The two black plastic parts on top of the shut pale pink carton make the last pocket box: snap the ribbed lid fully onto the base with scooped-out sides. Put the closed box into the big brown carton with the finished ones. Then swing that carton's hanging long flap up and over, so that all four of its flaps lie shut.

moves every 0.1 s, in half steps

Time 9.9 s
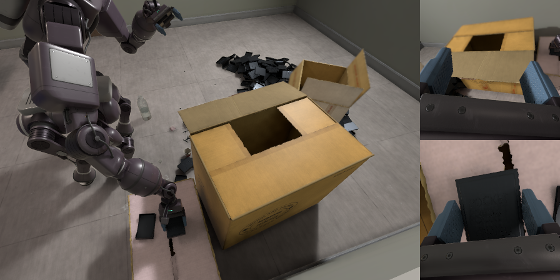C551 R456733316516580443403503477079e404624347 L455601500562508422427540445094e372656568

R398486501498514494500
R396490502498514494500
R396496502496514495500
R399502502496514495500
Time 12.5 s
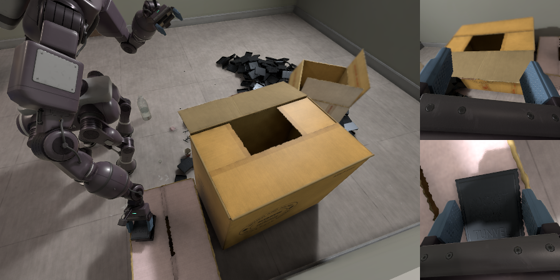C551 R420740314511578438401510494079e380624344 L455601500562508422427540445094e372656568

R502502496507500499500
R502504496508500501500
R502504499508500501500
R504502499
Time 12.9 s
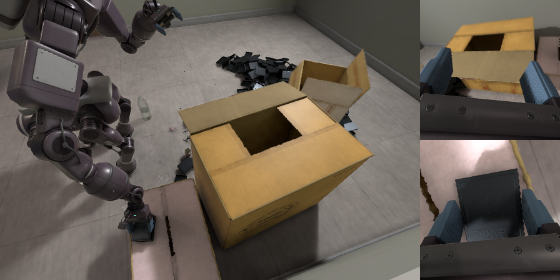C551 R421741313511581443401510494079e381623343 L455601500562508422427540445094e372656568

R507500499
R511500501
R511500501
R510500500
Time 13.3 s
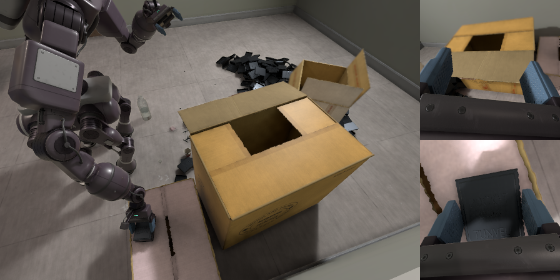C551 R423741314511581443401510494079e383623343 L455601500562508422427540445094e372656568

R507500499500500503500
R506502501501500507500
R504504502500500510500
R504504502500500513500
